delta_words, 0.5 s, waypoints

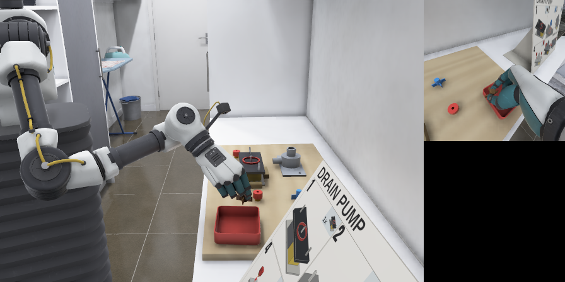R 64 413 791, 39 90 21, 49 -1 -87, 2, tips 16 34 124, 16 59 126, 7 44 65, -10 43 58, -22 41 52. Base. Camera 1390, -1 33 94, 100 3 0

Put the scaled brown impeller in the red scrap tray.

R left 8 down 8 near 44 cw 2 close 2t500506498i501494498m500500500r500500500l500500500 B500500500
